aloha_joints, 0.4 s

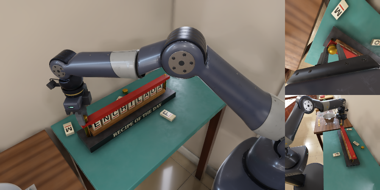R joints -32 62 35 0 83 165, 600 342 132, 0 0 -100, 73 -68 0, 29. Torso joints 519. Camera 83 506 626, 59 -52 -62, -68 -73 -3
[-0.564, 1.076, 0.607, -0.002, 1.454, 2.882, 0.26, 0.519]

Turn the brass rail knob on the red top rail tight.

[-0.564, 1.079, 0.601, -0.002, 1.457, 2.882, 0.40, 0.519]
